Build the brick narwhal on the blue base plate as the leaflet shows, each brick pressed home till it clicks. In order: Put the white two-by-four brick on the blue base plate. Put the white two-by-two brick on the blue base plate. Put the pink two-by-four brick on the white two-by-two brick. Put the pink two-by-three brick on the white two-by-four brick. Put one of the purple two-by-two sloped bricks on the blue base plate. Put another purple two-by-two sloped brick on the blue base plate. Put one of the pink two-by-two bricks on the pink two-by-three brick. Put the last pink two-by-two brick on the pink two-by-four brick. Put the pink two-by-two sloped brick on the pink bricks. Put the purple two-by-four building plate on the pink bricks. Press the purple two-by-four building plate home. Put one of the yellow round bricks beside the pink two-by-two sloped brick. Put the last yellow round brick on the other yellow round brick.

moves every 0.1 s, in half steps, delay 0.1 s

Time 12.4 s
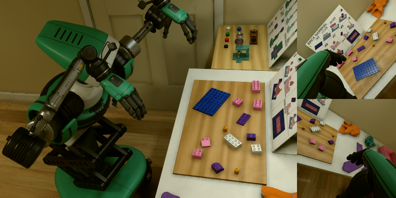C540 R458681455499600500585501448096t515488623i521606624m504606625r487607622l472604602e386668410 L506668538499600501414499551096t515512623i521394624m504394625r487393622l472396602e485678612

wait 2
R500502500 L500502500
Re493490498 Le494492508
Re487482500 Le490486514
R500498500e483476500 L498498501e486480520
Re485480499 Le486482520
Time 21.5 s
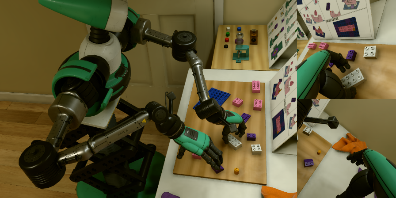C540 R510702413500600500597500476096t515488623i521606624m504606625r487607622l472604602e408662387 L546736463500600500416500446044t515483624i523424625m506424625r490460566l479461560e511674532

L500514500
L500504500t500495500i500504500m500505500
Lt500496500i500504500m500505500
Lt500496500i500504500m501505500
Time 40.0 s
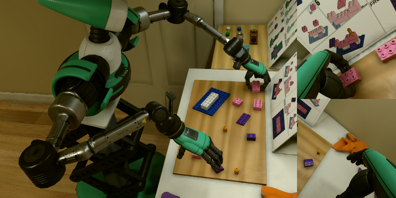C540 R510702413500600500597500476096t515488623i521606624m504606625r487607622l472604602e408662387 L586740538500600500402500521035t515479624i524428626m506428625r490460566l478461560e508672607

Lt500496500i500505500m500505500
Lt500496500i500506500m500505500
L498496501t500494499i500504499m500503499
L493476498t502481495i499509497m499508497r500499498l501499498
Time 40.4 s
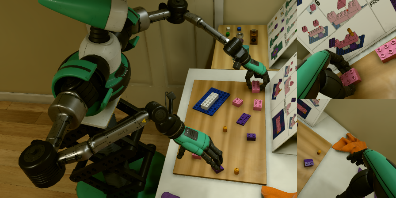C540 R510702413500600500597500476096t515488623i521606624m504606625r487607622l472604602e408662387 L586740538500600500402500521029t515477625i524433626m507433626r490460566l478461560e508672607

L483452495500504500500t503468489i498514495m499513494r500500497
L451442487500514500500t504466487i498515494m499515493r500500497l501500497
L416448483500524500500t504466487i497517494m499516493r500500497l501500498
L390460475500530500500r500500497l500500498e465480546
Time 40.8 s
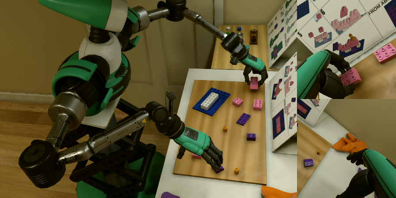C540 R510702413500600500597500476096t515488623i521606624m504606625r487607622l472604602e408662387 L583734537500600500403500523026t515475624i524434625m506434625r490460564l479460558e506669610

L376472471501534502500r500500497l500500498e466482542
L371486469501534502500r500500497l500500498e466490537
L373494470501534502500
L390500475499530504500t503467487i499518494r500499497l500499498
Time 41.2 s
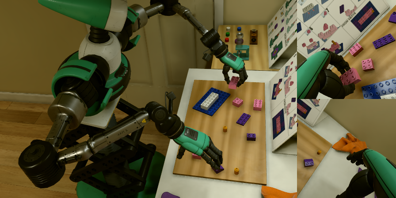C540 R510702413500600500597500476096t515488623i521606624m504606625r487607622l472604602e408662387 L557726530501600500411501546025t515474624i523434625m505434625r490460560l479460555e499666619

L411508480499524504500
L445520487501516502500
L472530493501508502500r500499499l500499498
L490522497
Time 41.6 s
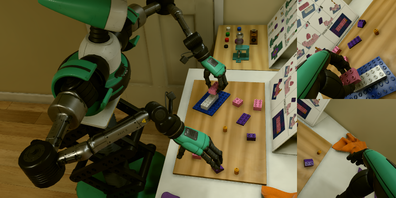C540 R510702413500600500597500476096t515488623i521606624m504606625r487607622l472604602e408662387 L539726526499600500420500560025t515474624i524434625m505434625r490459557l478459553e495667623

L497508499
Lr499499499
hold
L500500500
L499508503500502500500
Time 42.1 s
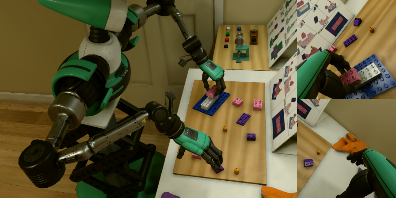C540 R510702413500600500597500476096t515488623i521606624m504606625r487607622l472604602e408662387 L537730526499600500421499562025t515474624i524434625m505434625r490458556l478459551e495668622

L499516503501502497500
L499514503
L500508500
hold
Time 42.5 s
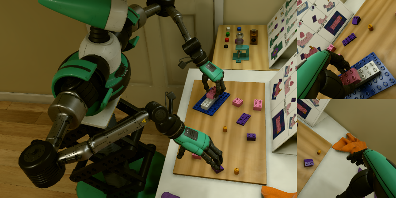C540 R510702413500600500597500476096t515488623i521606624m504606625r487607622l472604602e408662387 L537733526500600500422500563025t515474624i524434625m505434625r490458556l478459551e495669623

hold
hold
L500510500
L498518501
L498524501
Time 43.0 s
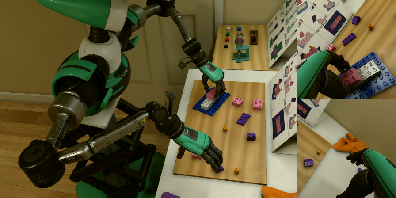C540 R510702413500600500597500476096t515488623i521606624m504606625r487607622l472604602e408662387 L537733526500600500422500562025t515474624i524434625m505434625r490458556l478459551e495669622

L501528502
hold
L499522503
hold
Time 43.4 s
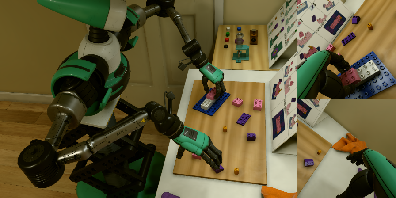C540 R510702413500600500597500476096t515488623i521606624m504606625r487607622l472604602e408662388 L537734526501600500422501562025t515475624i524435625m505435624r490458556l478459551e495670622

hold
L499512503t502482496i499508498m500508498
L499502503t500499500i500500501m500501500
L499502503t500501500i500499500m500499500
L498500501t500501500i500499500m500499500
L498494501t500502499i500498499m500498499
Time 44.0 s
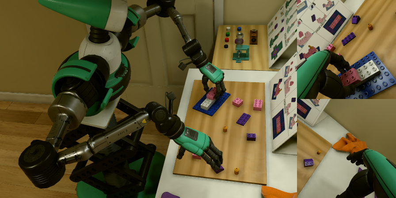C540 R510702413500600500597500476096t515488623i521606624m504606625r487607622l472604602e408662387 L537734526500600500422500562028t515477624i524433625m506433625r490458556l478459551e495670622

L500484500t500502500i500498500m500498500
L504466499t500506500i500493500m500493500r500500503l500501503e502482499
L513454495500496500500t500503501i500495501m500494501r500501504
L543458485500490500500t500504500i500494500m501494500r500502507l501502506
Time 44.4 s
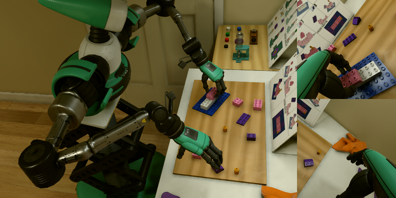C540 R510702413500600500597500476096t515488623i521606624m504606625r487607622l472604602e408662387 L537731526500600500422500562035t514480624i524430625m506430624r490458557l478459551e495668623

L573472473500484500500t501501500m501497500
L596484465500478500500r500500504l500500503
L603494462500476500500r500500502l500500502e555500434
L605502461500474500500r500500502e554500429
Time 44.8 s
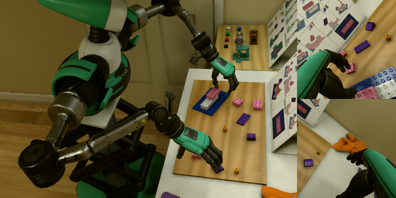C540 R510702413500600500597500476096t515488623i521606624m504606625r487607622l472604602e408662388 L550724521499600500416499554044t515483624i524424625m506424625r490460563l478461557e502667615

L603508460499476498500e548504424
L595516463499478498500r500500501l501500501e540510427
L582522469499480498500r500500501e530512434
L560534479499484498500
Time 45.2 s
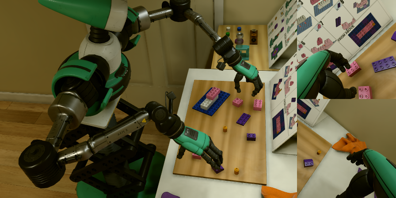C540 R510702413500600500597500476096t515488623i521606624m504606625r487607622l472604602e408662388 L572726513499600500408499539044t515483624i524424625m507424625r490460565l478461559e513667600

L540534486499490496500
L518526496
hold
hold
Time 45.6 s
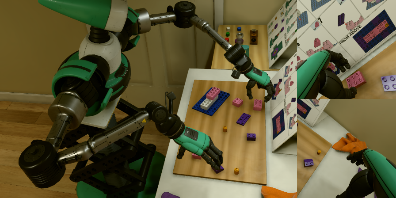C540 R510702413500600500597500476096t515488623i521606624m504606625r487607622l472604602e408662387 L581732510499600500405499531044t515483624i524424625m507424625r490460566l479461559e516671592

L500500500
L500502500
L499514498
L499528498
